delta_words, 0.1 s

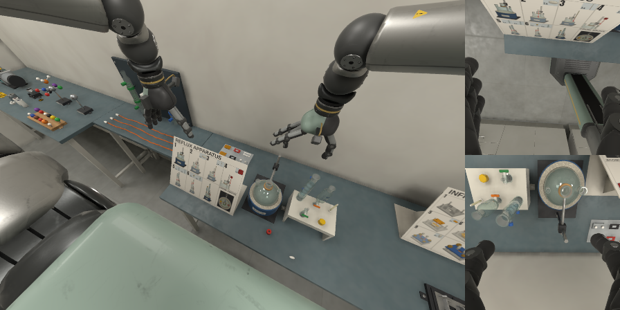R 237 378 336, 0 100 0, -93 1 37, 106, tips 0 -63 146, 23 103 129, 0 61 147, -23 103 129. L -205 340 402, 0 100 0, 90 0 -43, 126, tips 0 76 145, 23 -74 147, 0 -74 147, -23 -74 147. Base. Camera 828, 0 77 64, 100 0 0

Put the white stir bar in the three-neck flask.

R right 2 down 27 near 24 ccw 7 close 15t500506499i500500500m500489499r500500500 L right 1 up 1 near 1 tipaway 0 B500500500
